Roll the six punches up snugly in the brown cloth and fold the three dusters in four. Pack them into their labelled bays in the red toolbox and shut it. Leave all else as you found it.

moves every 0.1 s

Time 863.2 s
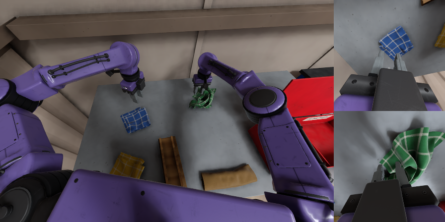C556 R548640380500600500599500512032e568566301 L465608342500600500460500408030e392561301 E509556

R497515502
R497517502
R498516501
R499513501501500501500
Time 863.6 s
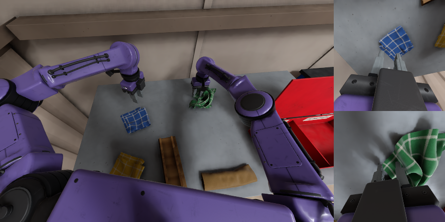C556 R547646381500600499599500512032e565571301 L465608342500600500460500408030e392561301 E509556

R500510501
R501508500
R500505500500500500500
R500503500
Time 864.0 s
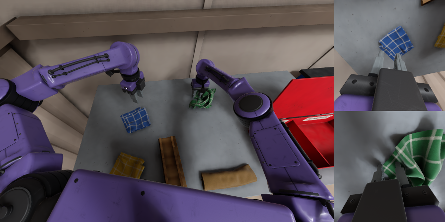C556 R547648381499600500599501512031e565573301 L465608342500600500460500408030e392561301 E509556

hold
hold
hold
R501503500500500500497
hold
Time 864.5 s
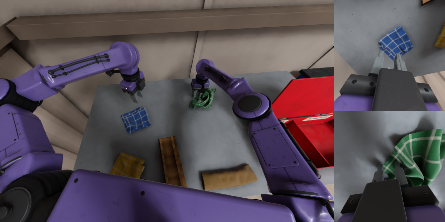C556 R548648381500600500599500511029e564573301 L465608342500600500460500408030e392561301 E509556

R502503500500500500497
R503503500
R503503501500500501497
R503503501
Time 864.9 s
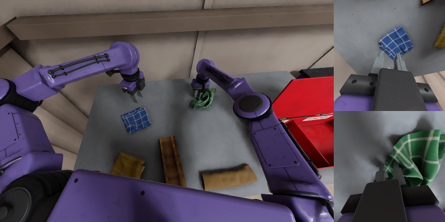C556 R548648382500600500599500511022e565573302 L465608342500600500460500408030e392561301 E509556

R503503500500500501497
R503503500
R502503500500500500497
hold
